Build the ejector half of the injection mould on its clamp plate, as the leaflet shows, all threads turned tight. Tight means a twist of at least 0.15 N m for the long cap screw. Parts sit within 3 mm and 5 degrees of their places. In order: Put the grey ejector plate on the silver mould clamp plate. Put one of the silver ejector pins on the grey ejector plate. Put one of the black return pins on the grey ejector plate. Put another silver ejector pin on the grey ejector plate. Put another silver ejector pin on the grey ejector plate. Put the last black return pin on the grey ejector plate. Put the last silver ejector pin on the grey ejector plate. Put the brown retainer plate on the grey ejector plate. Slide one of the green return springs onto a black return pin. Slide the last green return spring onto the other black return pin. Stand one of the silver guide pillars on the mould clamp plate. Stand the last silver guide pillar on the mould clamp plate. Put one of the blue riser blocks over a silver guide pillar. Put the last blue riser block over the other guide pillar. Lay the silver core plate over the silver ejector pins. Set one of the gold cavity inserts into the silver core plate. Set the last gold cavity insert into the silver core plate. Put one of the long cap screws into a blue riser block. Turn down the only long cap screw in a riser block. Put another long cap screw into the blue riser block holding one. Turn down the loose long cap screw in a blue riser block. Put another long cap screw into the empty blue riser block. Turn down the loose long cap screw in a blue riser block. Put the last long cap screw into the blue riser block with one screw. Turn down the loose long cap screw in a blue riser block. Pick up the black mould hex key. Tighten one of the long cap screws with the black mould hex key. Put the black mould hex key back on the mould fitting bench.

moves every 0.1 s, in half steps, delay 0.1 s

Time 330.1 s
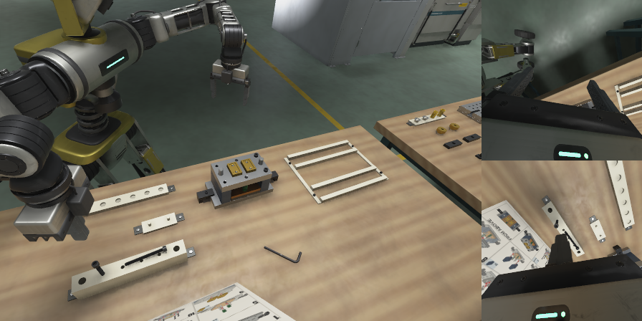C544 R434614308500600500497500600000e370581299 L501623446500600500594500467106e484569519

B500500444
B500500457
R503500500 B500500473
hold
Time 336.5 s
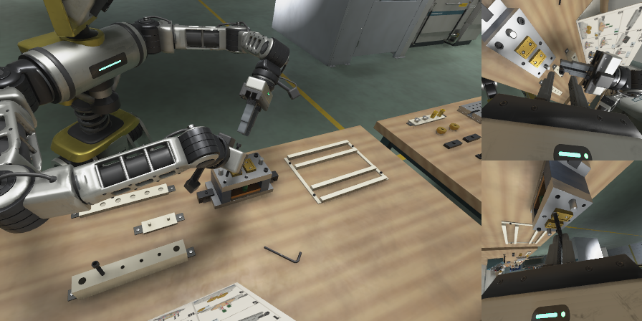C544 R506618369531572562411500545005e422587310 L511604379469572438468430436029e506580480

hold
L498506494
L496512488
L493518485
L492520484
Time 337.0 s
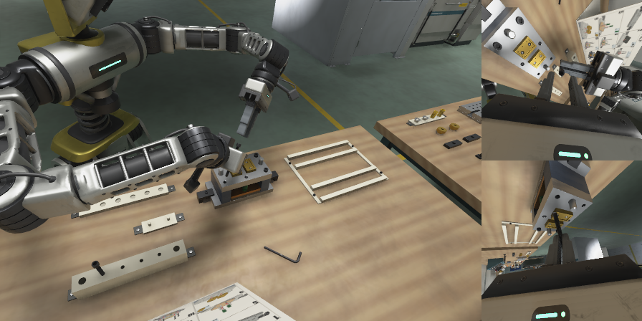C544 R506618369531572562411500545005e422587310 L511605378469572438468431436029e506581479

L490520482
L492518484
L494514487502500499500
L495510491
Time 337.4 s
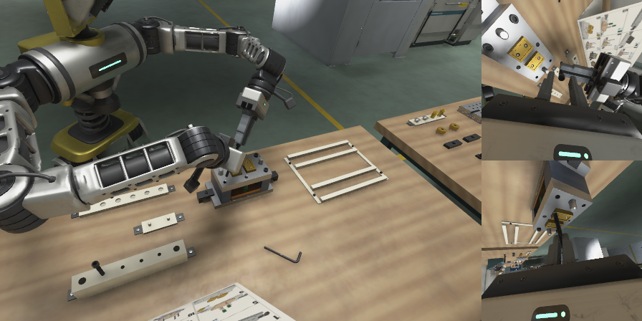C544 R506618369531572562411500545005e422587310 L509610374469572438468431436029e506583476

L498506494
L499502498
hold
L500500500500500500471
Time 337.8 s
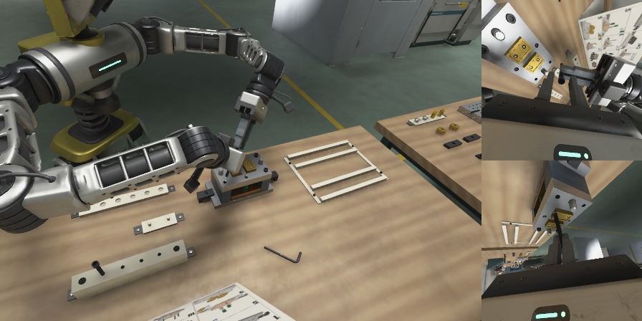C544 R506618369531572562411500545005e422587310 L508611373469572438467431435029e506583476

hold
L500500500
hold
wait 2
R500500500500498500516
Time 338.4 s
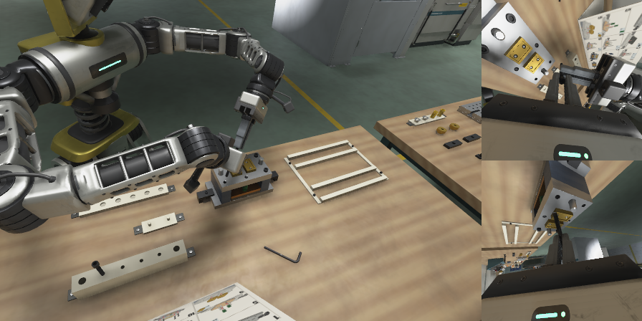C544 R506618369531572562411500545005e422587310 L508611373469572438467431435012e506583476

hold
hold
hold
R498494494
R492482484
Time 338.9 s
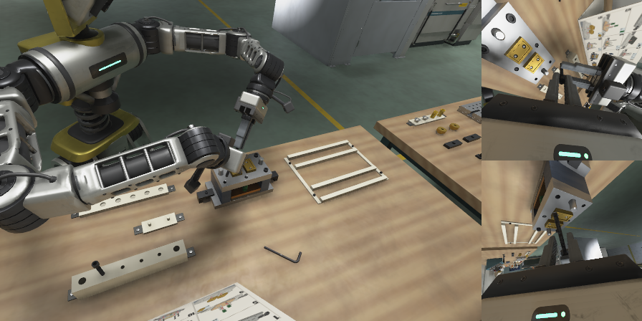C544 R506618369531572562410500544021e422587310 L508611373469573439467431435012e506583476

R487470472
R482464463
R474464449 L500494500500496500500
R466466433 L502486499502490499500e501482507
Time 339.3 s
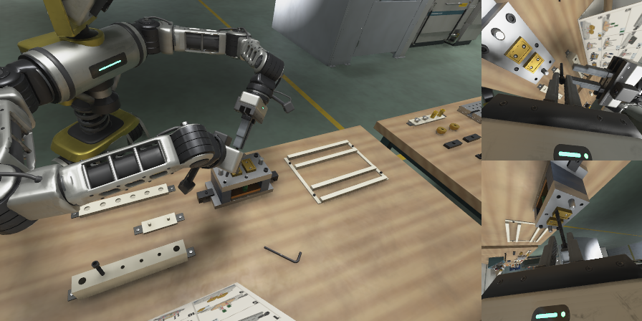C544 R504612364531572562410500545021e419585308 L508611373469572438467431435012e506583476

R459468418 L503482497506478498500e499470508
R455470407 L503486495509462498500e499464508
R457476409 L506494495513448497500e498460507
R462480422 L506498495516434497500e496448498
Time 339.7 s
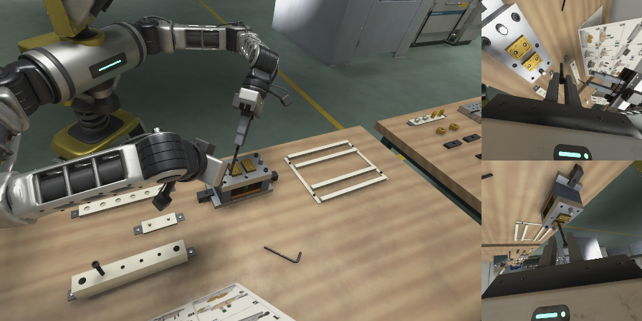C544 R494604345531572562411500545021e406582302 L509608372483576437481435426012e506576477

R470486442 L507502496518424500500e493440482
R480488460 L506502498520420502500
R488492476 L504502499519418505500
L502502499518418509500
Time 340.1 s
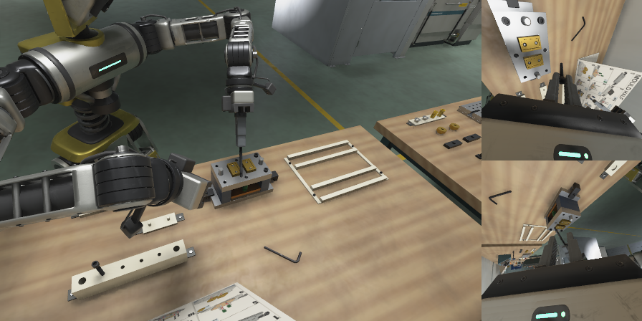C544 R488602334531572562410500544021e402582300 L510608372512583446518444419012e505566474

L501502502517418512500
L498502501517418515500e482464427
L496502501513416515500
L493502501511416517500
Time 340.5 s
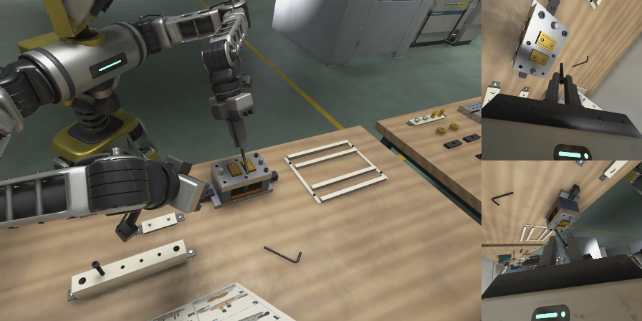C544 R488601333531572562410500544021e402581300 L510609372532591475572459443012e500556456

L493502501508418519500
L492502499504420520500e480494447
L490502498500418518500
L490500498498418517500
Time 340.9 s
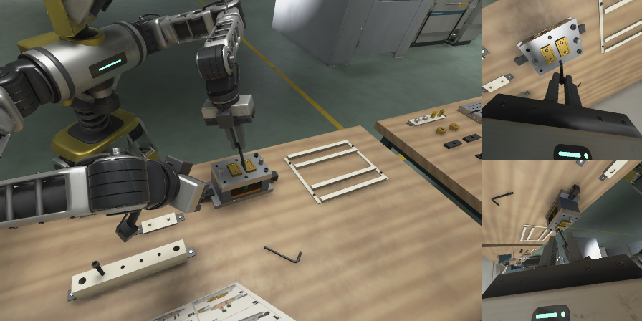C544 R488601333531572562410500544021e402582300 L509609372527596498596473494012e496556444

L489500496497418515500
L491502495497418513500
L491502492495418509500e488502473
L491500492495416507500e488498479
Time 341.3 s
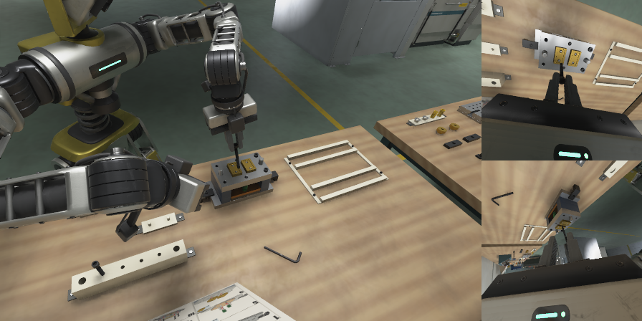C544 R488601333531572562410500544021e402581300 L506610371514599509584483551012e494557438

L491498492494416505500e490498485
L491500492493416504500
L491500492494416502500
L490500490494416502500
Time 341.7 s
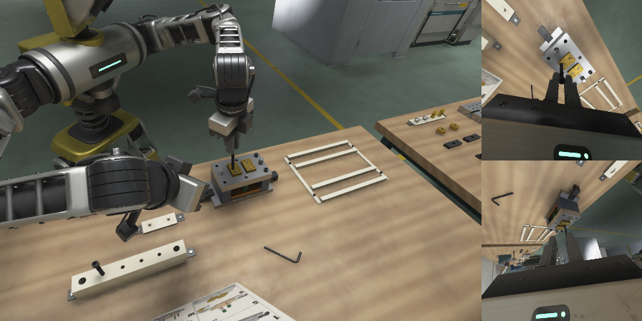C544 R488601333531572562410500544021e402582300 L505609369504599510539489591012e492557435

L491500489494416499500e497496497
L494500489494416499500e497492500
L494500489493416498500e500492503
L494500489493416498500e499494506
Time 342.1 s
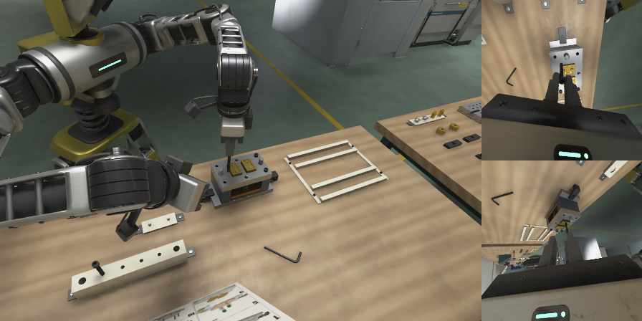C544 R488601333531572562410500544021e402581300 L503610367499600507478493597012e492557435

L494500489493418498500e500492503
L495500491495420497500e498490504
L496502493496428498500e498490504
L496506493497440497500
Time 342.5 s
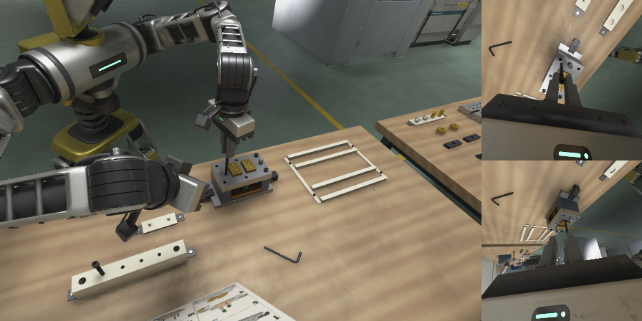C544 R488601333531572562410500544021e402582300 L502610365498600502427498569012e491555435

L498510494497456497500
L497516497499472498500
L500514500500484500500
L500508500
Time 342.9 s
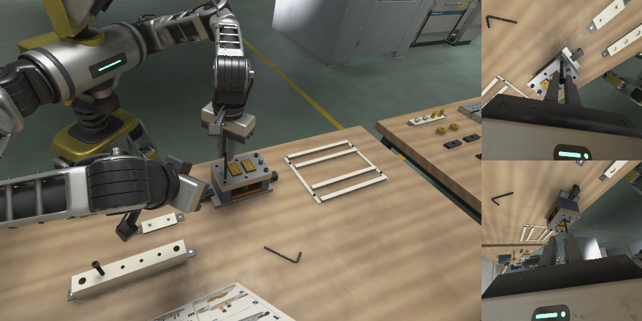C544 R488601333531572562410500544021e402581300 L501612364500600500411500546012e491555435

hold
hold
hold
hold
L500504500
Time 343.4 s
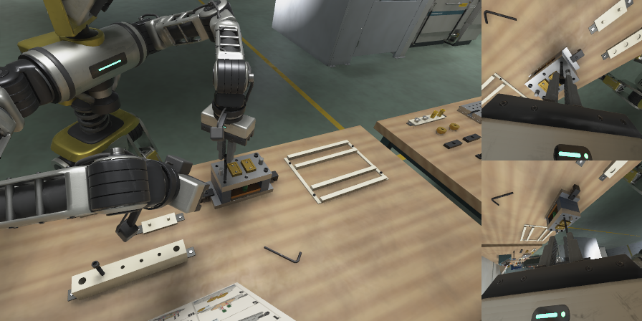C544 R488601333531572562410500544021e402581300 L501613364499600500410499544012e492555435

L500508500
L500512500
L500512500
L500510500
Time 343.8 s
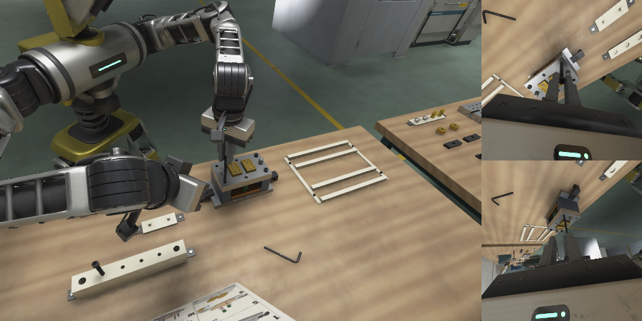C544 R488601333531572562410500544021e402581300 L501615364499600500410499544012e492556435

L500506500
L500504500
hold
hold
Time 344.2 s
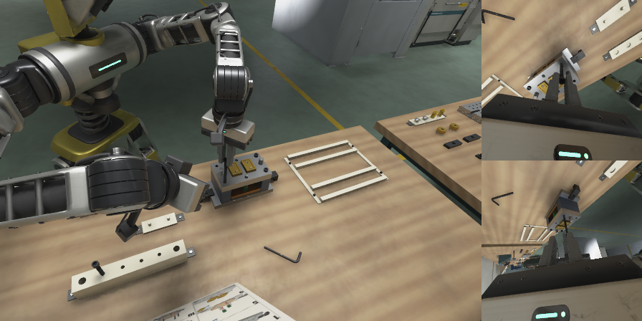C544 R488601333531572562410500544021e402581300 L501616364499600500410499544012e492556435

hold
L500510500
L500522500
L501538502
L501546502
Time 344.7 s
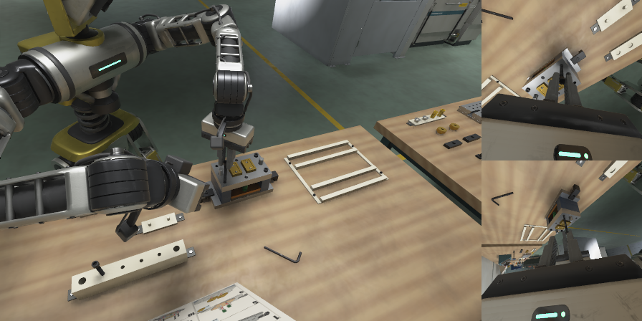C544 R488601333531572562410500544021e402581300 L501619364499600500410499544012e492558435

L500552500
L500552500e503518495
L500546500
L500534500499500498500
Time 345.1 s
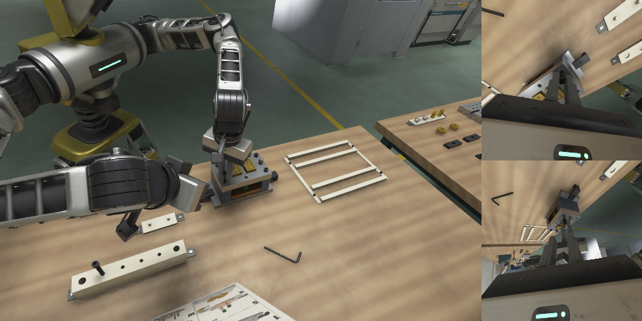C544 R488601333531572562410500544021e402581300 L501631364499600500410499544012e494563435

L500524500
L500516500
L500508500
hold
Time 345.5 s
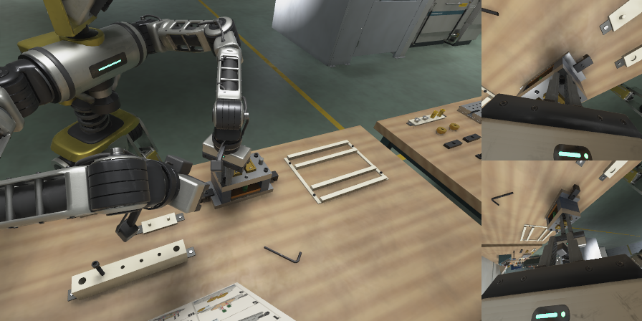C544 R488601333531572562410500544021e402581300 L501635364500600500410500544012e494565435

hold
L500500500500550500500
L500500500500598500500
L501500502500620500500e504510502
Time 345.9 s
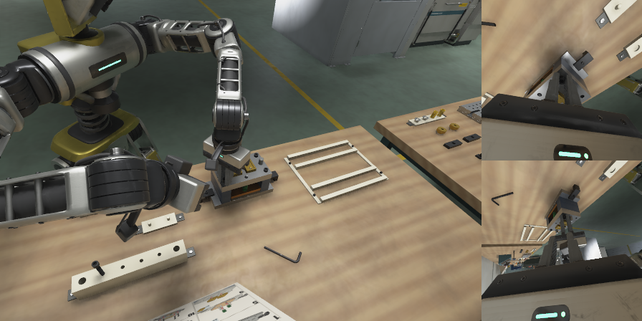C544 R488601333531572562410500544021e402581300 L501635364500600500423500564012e495566435

L503500500500622500500
L502500499502622499500
L502500499500620500500e502510499
L502500499500622500500
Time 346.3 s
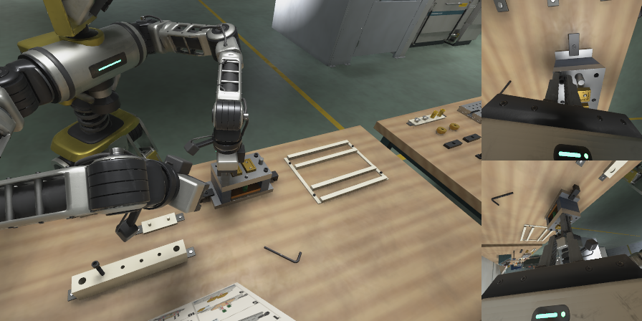C544 R488601333531572562410500544021e402581300 L501635364500600500501500600012e496568435

L502500499500622500500
L502500499500622500500e503510503
L502500499500622500500
L502500499500622500500e501506502
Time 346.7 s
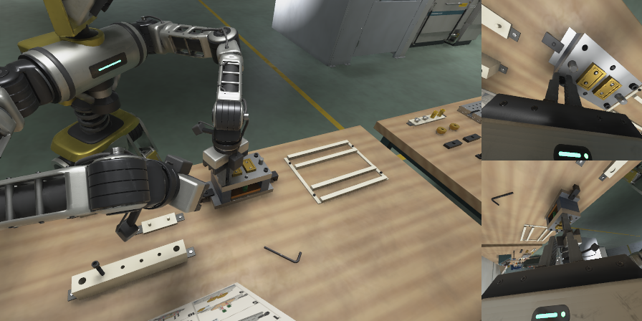C544 R488601333531572562410500544021e402581300 L501635364500600500585500552012e496571435

L502500499498622501500
L502500499498622501500
L502500499500622500500e500504500
L502500499499622498500
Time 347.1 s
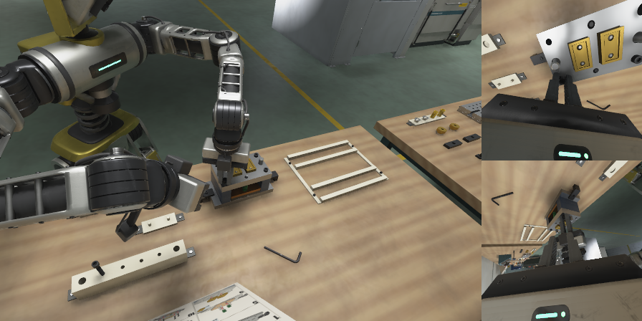C544 R488601333531572562410500544021e402582300 L501635364500600500594500467012e497573436

L502500499499622498500
L502500499500622500500e500504500
L500500500500620500500
L500498500500620500500
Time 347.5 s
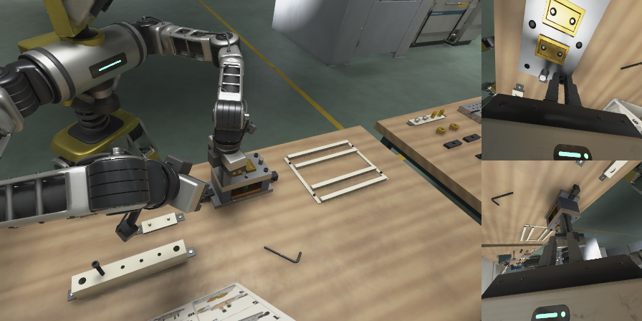C544 R488601333531572562410500544021e402582300 L501635364500600500543500410012e497574436

L500498500500622500500e500504497
L500498500500622500500
L500498500500622500500
L500498500500622500500e500502500
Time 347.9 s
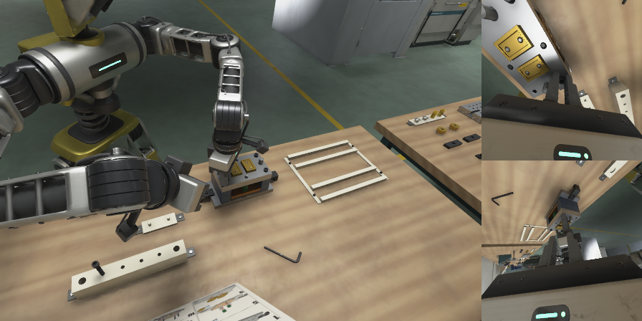C544 R488601333531572562410500544021e402582300 L501635364500600500457500409012e497575436

L500498500500614500510
R500500500 L500498500500572500507
L500500500500520500500
L500502500500456500500
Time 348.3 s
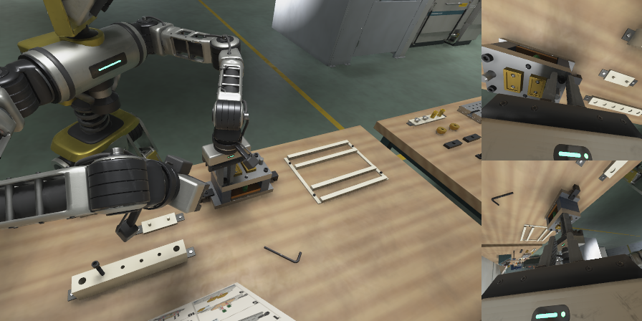C544 R488601333531572562410500544021e402582300 L501635364500600500411500454019e497576436

L500502500500404500500e499492498
L500502500500382500500
L500500500500378500500
L498500501500378500500e500492503
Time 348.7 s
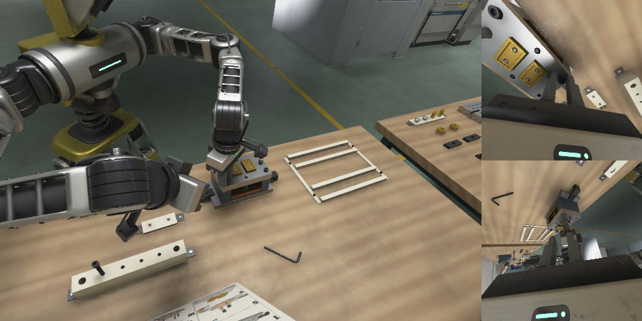C544 R488601333531572562410500544021e402582300 L501635364500600500459500409019e497575436

L500500500500376500500
L500498500500376500500
L499500498500378500500e499496498
L500500500500378500500
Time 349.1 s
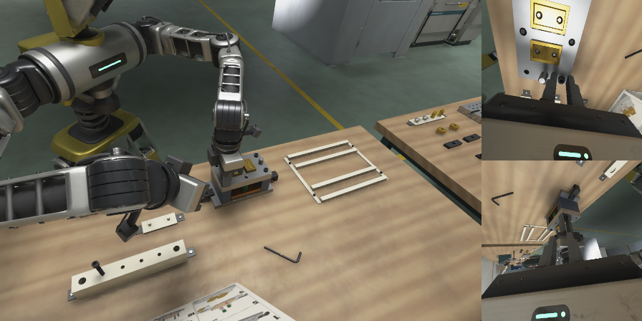C544 R488601333531572562410500544021e402582300 L501635364500600500547500412019e497574436

L500500500500378500500e499492498
L500500500500378500500
L500500500500378500500e498490501
L500500500500376500500
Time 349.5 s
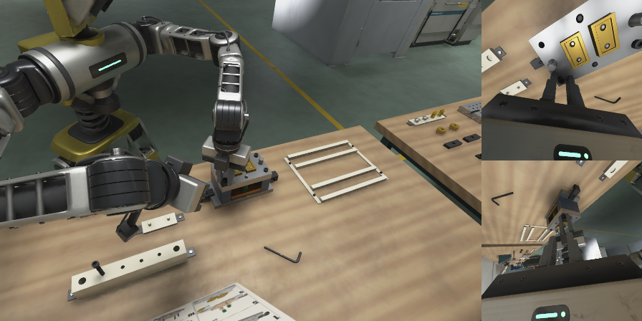C544 R488601333531572562410500544021e402582300 L501635364500600500600500492019e497572436

L500500500500376500500e497488500
L500500500500378500500
L500498500500378500500
L500500500500378500500e497488500
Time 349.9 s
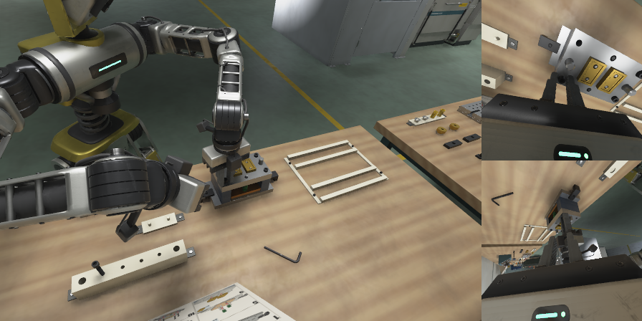C544 R488601333531572562410500544021e402582300 L501635364500600500568500573019e496571435

L500500500500378500500
L500500500500378500500
L500500500500376500500e496488498
L500500500500376500500
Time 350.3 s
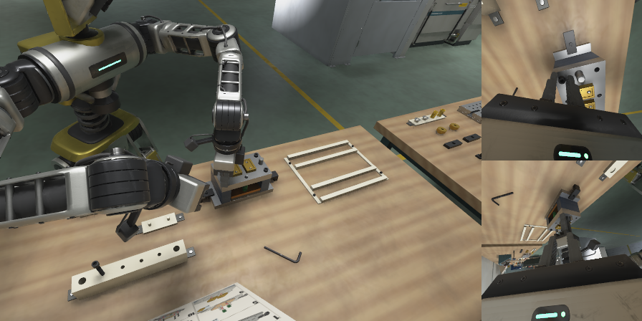C544 R488601333531572562410500544021e402582300 L501635364500600500485500599019e495568435

L500498500500378500500
L500500500500378500500e495484497
L500500500500386500481
L500500500499428498500
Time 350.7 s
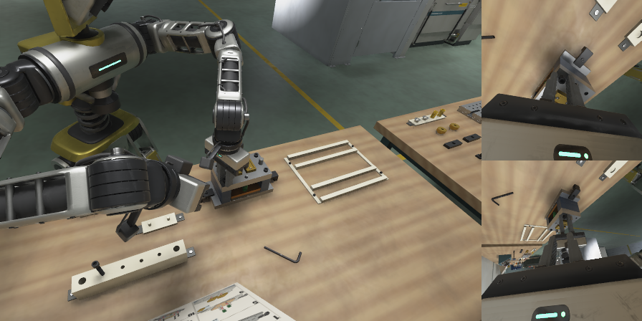C544 R488601333531572562410500544021e402581300 L501635364500600501420499560015e495566434

L502500499499472498500
hold
hold
hold
L500500500500550500500
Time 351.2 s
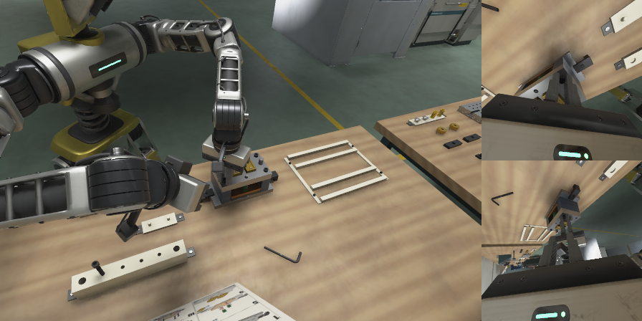C544 R488601333531572562410500544021e402581300 L501635364500600500409500540012e494565434

L500500500500600500500e504510502
L500500500500622500500
L500500500500622500500
L500500500500622500500e504512502
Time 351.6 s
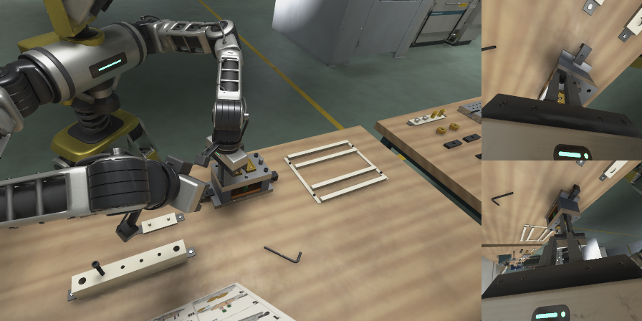C544 R488601333531572562410500544021e402581300 L501635364500600500445500584012e495567435

L500500500500624500500
L500500500500624500500e503508503
L500500500500622500500
L500500500500622500500e502506499
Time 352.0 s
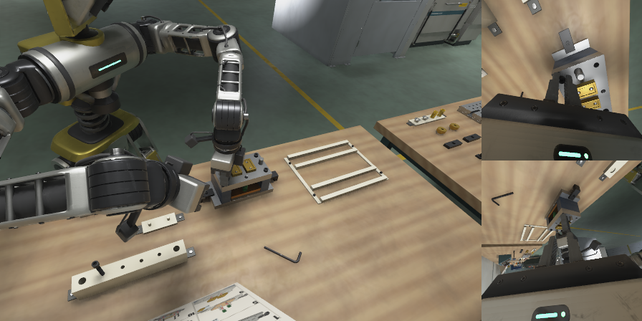C544 R488601333531572562410500544021e402582300 L501635364500600500542500591012e496570436

L500500500500622500500
L500500500500622500500
L500500500500622500500e502508499
L500500500500624500500
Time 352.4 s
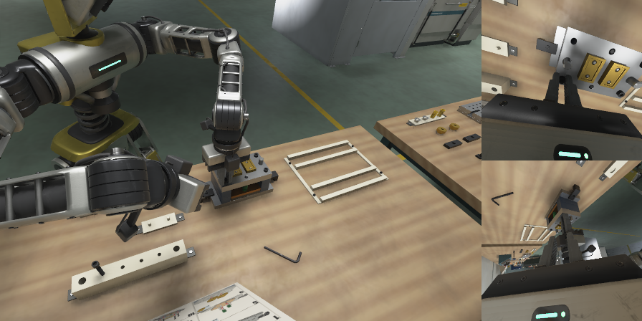C544 R488601333531572562410500544021e402582300 L501635364500600500594500535012e496572436

L500500500500624500500
L500500500500622500500e501506502
L500498500500622500500
L500498500500622500500
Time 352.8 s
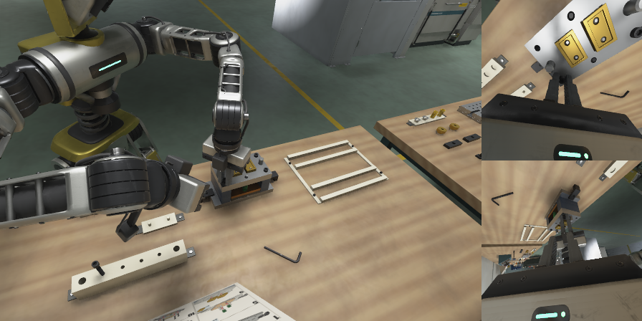C544 R488601333531572562410500544021e402581300 L501635364500600500585500448012e497573436

L500498500500622500500e500504500
L502498499500624500500
L502498499500624500500
L502498499499622498500e501502504
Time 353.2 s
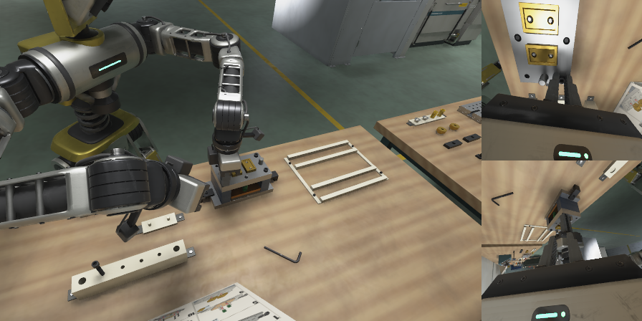C544 R488601333531572562410500544021e402582300 L501635364499600500512500401012e497575436

L502498499499622498500
L502498499500622500500
L502498499500614500510e500500503
L502498499500574500507
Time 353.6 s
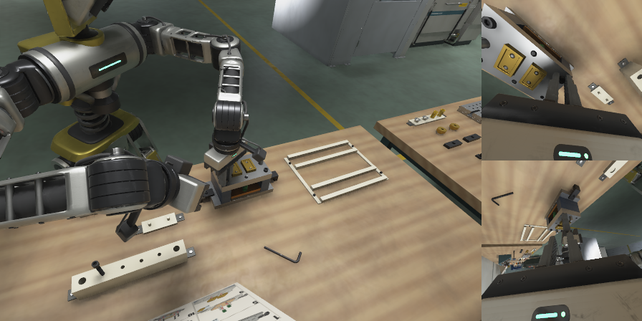C544 R488601333531572562410500544021e402582300 L501635364500600501430500428012e497576436

L500500500500520500500
L498502501500454500500
L498502501500404500500
L500500500500382500500e500494503
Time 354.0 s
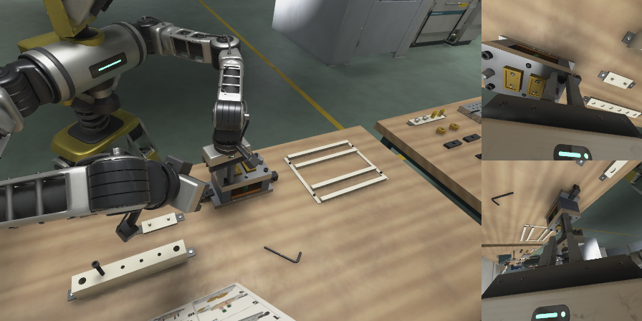C544 R488601333531572562410500544021e402581300 L501635364500600500418500442019e497576436

L500500500500378500500
L500500500500378500500e499488498
L500500500500378500500
L500498500500378500500
